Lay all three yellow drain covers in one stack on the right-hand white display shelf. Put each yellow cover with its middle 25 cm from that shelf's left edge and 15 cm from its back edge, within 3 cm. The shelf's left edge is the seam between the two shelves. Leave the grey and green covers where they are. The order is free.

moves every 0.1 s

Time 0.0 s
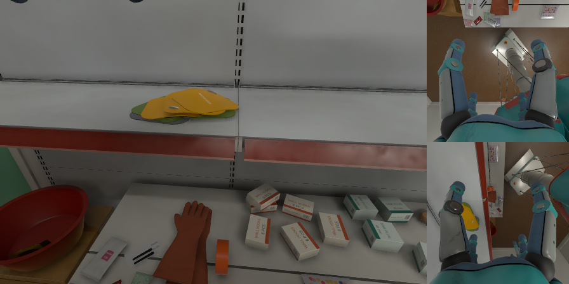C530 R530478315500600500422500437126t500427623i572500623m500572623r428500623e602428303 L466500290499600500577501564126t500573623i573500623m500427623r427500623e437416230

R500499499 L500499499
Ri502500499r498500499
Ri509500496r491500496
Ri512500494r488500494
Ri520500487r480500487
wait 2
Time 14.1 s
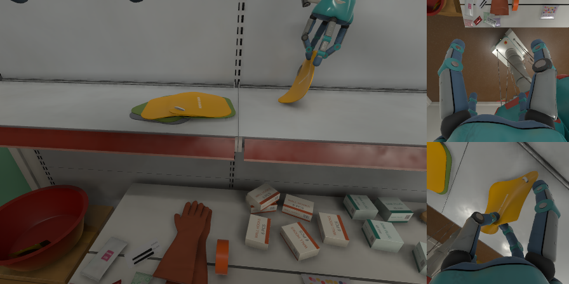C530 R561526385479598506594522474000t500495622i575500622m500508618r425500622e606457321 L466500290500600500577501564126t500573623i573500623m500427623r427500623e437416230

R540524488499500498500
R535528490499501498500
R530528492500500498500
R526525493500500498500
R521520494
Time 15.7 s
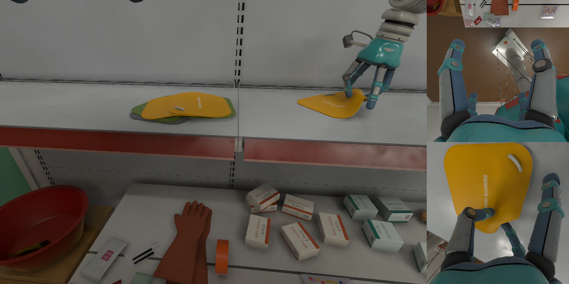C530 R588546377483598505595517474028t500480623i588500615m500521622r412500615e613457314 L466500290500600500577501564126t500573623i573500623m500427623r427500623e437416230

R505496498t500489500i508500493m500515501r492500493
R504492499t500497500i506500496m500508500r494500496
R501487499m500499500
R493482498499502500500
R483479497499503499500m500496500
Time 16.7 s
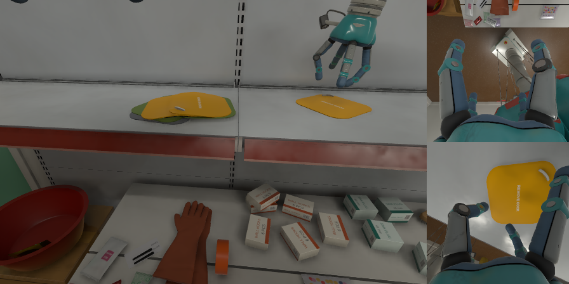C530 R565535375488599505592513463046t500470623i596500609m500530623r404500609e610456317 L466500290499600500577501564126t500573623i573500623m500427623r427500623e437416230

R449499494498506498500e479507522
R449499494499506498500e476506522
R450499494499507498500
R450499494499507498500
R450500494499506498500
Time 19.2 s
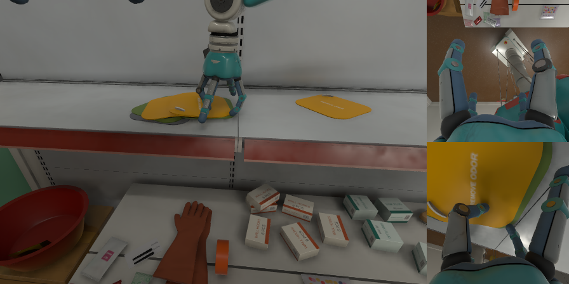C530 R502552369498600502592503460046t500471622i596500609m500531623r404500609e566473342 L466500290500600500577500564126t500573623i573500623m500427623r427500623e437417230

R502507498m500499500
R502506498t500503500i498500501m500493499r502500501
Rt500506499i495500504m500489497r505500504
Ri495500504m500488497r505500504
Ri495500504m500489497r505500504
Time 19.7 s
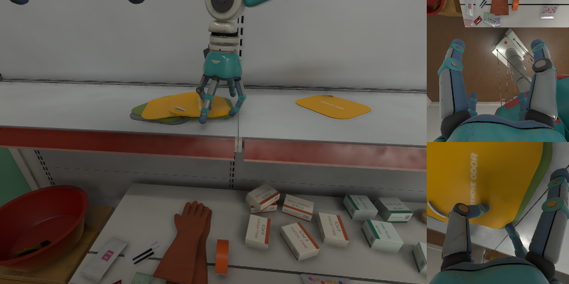C530 R502552368497600502592503460042t500472622i592500612m500527622r408500612e566473342 L466500290500600500577501564126t500573623i573500623m500427623r427500623e437417230

R502505498i495500504m500492498r505500504
Rt500504499i495500503m500494501r505500503
hold
Ri498500501m500494501r502500501
Rm500494501
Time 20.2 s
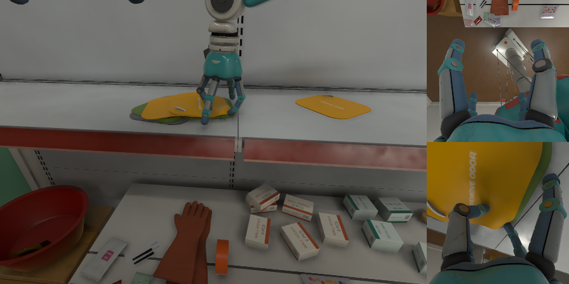C530 R502552368498600501592502460038t500473622i586500616m500525623r414500616e566473342 L466500290499600500577501564126t500573623i573500623m500427623r427500623e437417230

Rm500494501
Rm500494501
Rm500494501
R499506499500500501500m500494501
Rt500501500m500493500
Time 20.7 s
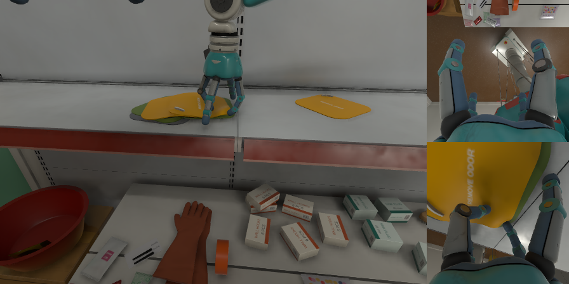C530 R503551368499600501592501460033t500475621i586500616m500522624r414500616e565473342 L466500290499600500577501564126t500573623i573500623m500427623r427500623e437417230

Rm500492500
R498506500
Rm500492499
hold
Rt500503502
Rt500509502
Rt500510501
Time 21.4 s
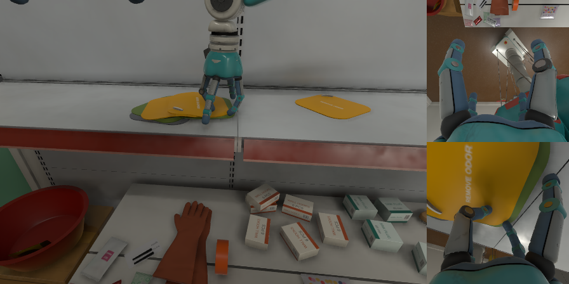C530 R502551368499600501592502460030t500479624i586500616m500522625r414500616e566473342 L466500290499600500577501564126t500573623i573500623m500427623r427500623e437417230

Rt500514498
Rt500516495
Rt500517494m500490498
Rt500516493
hold
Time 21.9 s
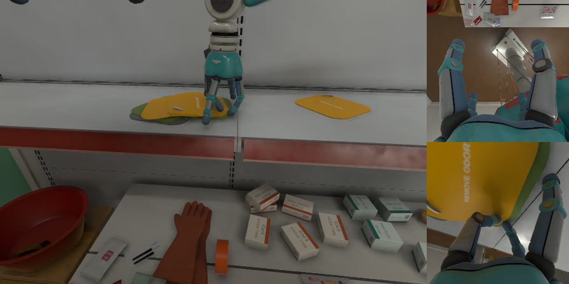C530 R503551368499600501592501460006t500501617i586500616m500521624r414500616e565473342 L466500290499600500577501564126t500573623i573500623m500427623r427500623e437417230

hold
hold
R498498500500500501500t500490504i510500492m500496499r490500492
R498490500500500500500t500471508m500504499
R499484500500500500500t500470506m500511498
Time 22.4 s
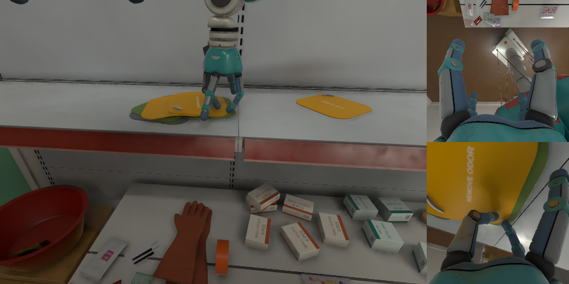C530 R503549368500600500592500460021t500486622i593500610m500520623r407500610e566472341 L466500290500600500577501564126t500573623i573500623m500427623r427500623e437416229

R502482498499500500500t500478503i504500497r496500497
R503487497t500489501m500507500
hold
hold
hold
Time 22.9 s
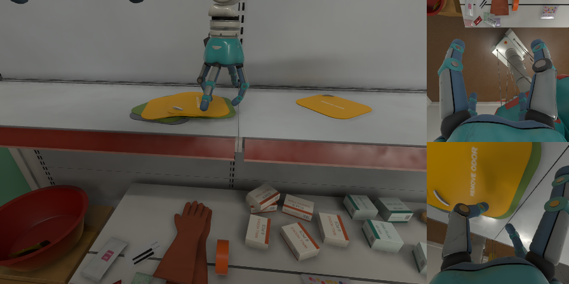C530 R503545367500600500592500460046t500470623i596500608m500529623r404500608e567470341 L466500290500600500577501564126t500573623i573500623m500427623r427500623e437416230

R501500500
R499508501501502500500
R496516502501504500500
R497517502501503501500
R499513501
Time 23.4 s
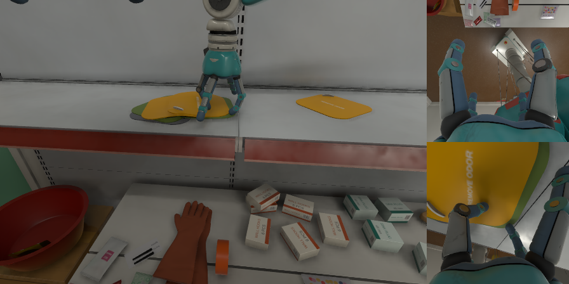C530 R502551368499600501590502457045t500471623i596500608m500530623r404500608e565473341 L466500290500600500577501564126t500573623i573500623m500427623r427500623e437416230

R501509500
R502508499
R502506499
hold
Rm500500501
Rt500498501
hold
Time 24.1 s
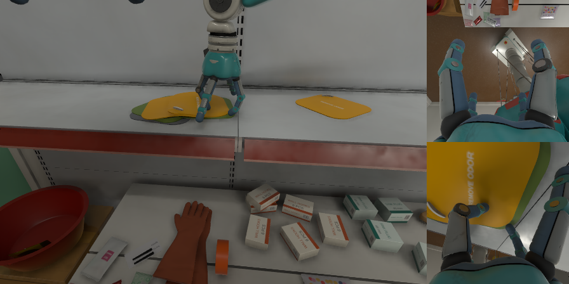C530 R501552369498600502590503457045t500471623i596500608m500530623r404500608e565473342 L466500290500600500577501564126t500573623i573500623m500427623r427500623e437417230

Rt500498501
R501506499499500498500
R501505500498500497500m500500501
R501506500497500497500
R502506499t500497502
hold
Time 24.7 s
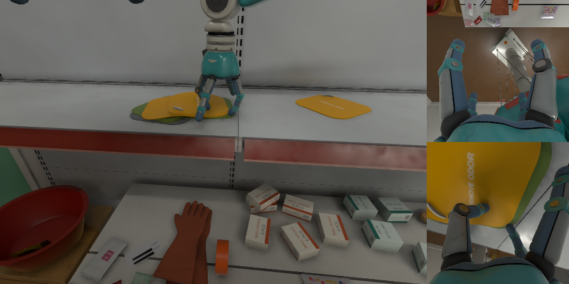C530 R501551369500600500590500457045t500472622i596500608m500530624r404500608e564474342 L466500290500600500577501564126t500573623i573500623m500427623r427500623e437416230

Rt500496502
R502506499m500499500
hold
Rt500495502
Rt500496502m500491500
Rm500492500
R502506499m500491500
Rm500491499
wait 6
Rt500509502
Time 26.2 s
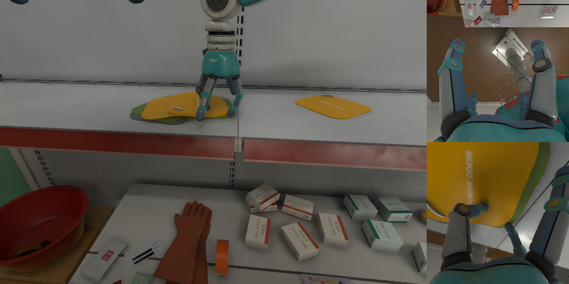C530 R502551369500600500590500457044t500470623i596500608m500528625r404500608e564474342 L466500290499600500577501564126t500573623i573500623m500427623r427500623e437417230

Rt500512500
Rt500514499
Rt500517496
Rt500517496
Rt500517495
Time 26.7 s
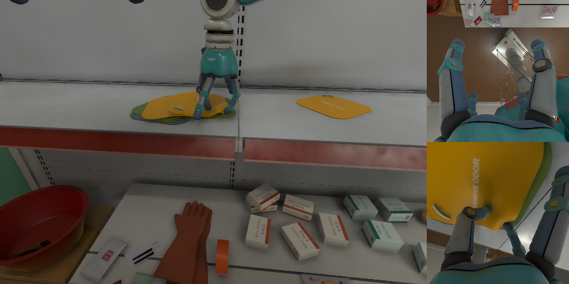C530 R500551369498600500590502457030t500480625i596500608m500524625r404500608e564473342 L466500290500600500577500564126t500573623i573500623m500427623r427500623e437416230

Rt500518494
Rt500518493
Rt500518493
Rt500516492
hold
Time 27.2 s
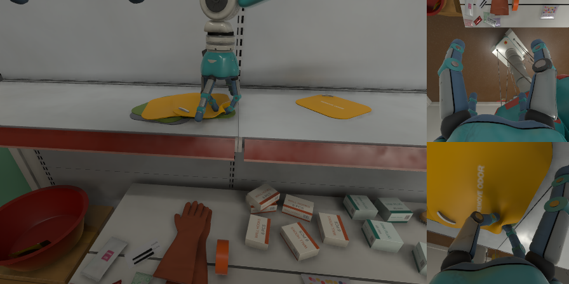C530 R501552369500600499590500457008t500497620i596500608m500519622r404500608e563474342 L466500290500600500577501564126t500573623i573500623m500427623r427500623e437416230

hold
hold
hold
R504501498t500493505m500498500
R506499498t500498502i497500502m500489496r503500502
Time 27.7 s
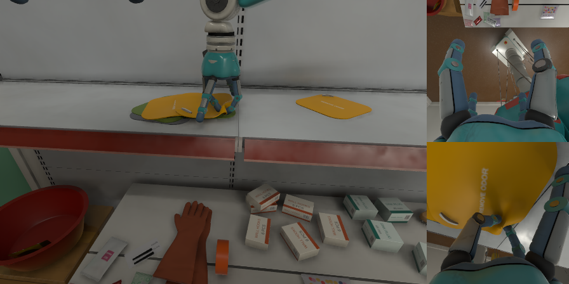C530 R502552368501600499590499457006t500498619i596500608m500518622r404500608e564474342 L466500290500600500577501564126t500573623i573500623m500427623r427500623e437416230

R506496498t500506496i495500504m500481490r505500504
R504493498t500510493i495500504m500478487r505500504
R502490498i495500504m500482489r505500504
R501487499i495500504m500483490r505500504
R499482500i494500504r506500504
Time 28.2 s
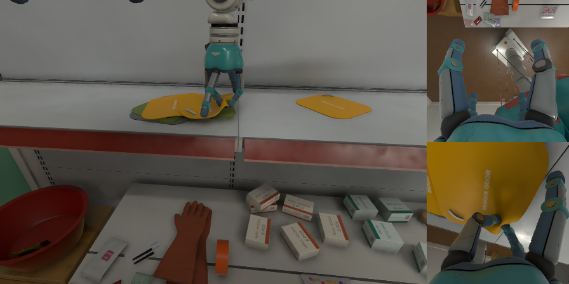C530 R503547368501600499590499457001t500498619i589500614m500513620r411500614e566472341 L466500290500600500577501564126t500573623i573500623m500427623r427500623e437416230

R498479501i494500504r506500504
R498485500i494500504r506500504
Ri494500503r506500503
R500498499i494500503r506500503
Ri494500503r505500503
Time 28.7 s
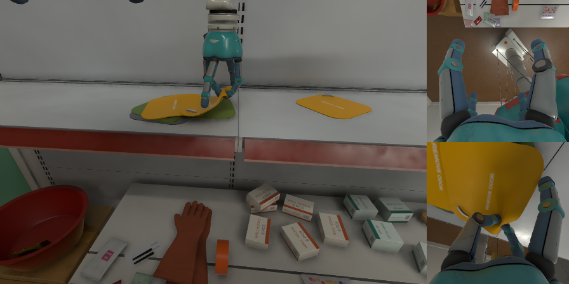C530 R502543368501600499590499457001t500498619i581500619m500513620r420500619e566469341 L466500290500600500577501564126t500573623i573500623m500427623r427500623e437416230

hold
R501494500r504500502
R502482501502499502500i497500502
R504469502503498504500i497500502
R506458503503497506500
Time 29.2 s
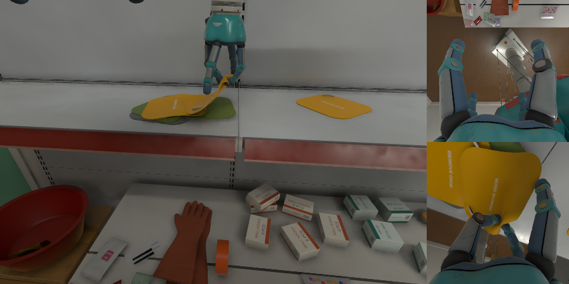C530 R503533369497600502591504458001t500498619i577500621m500513620r424500621e569466340 L466500290500600500577501564126t500573623i573500623m500427623r427500623e437416230

R511453505503496507500
R519454509503496507500
R528464512503496507500
R538480515503496506500
R545494517502496504500
